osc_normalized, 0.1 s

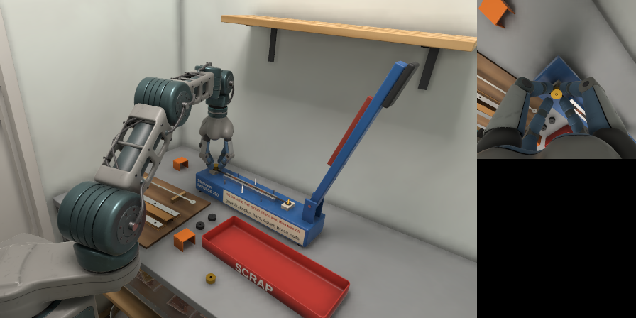R 668 32 104, 0 0 -100, -4 -100 0, 25, tips 0 -22 157, 22 0 158, 0 22 157, -22 0 158. Base. Camera -69 -572 587, 74 51 -44, 60 -80 6

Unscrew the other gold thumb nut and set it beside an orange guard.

[0.002, -0.001, 0.002, -0.001, 0.000, -0.322, 0.69, 0.000, 0.000, 0.000, 0.000, 0.000, 0.000, 0.000, 0.000, 0.000, 0.000, 0.000, 0.000, 0.000, 0.000, 0.000]
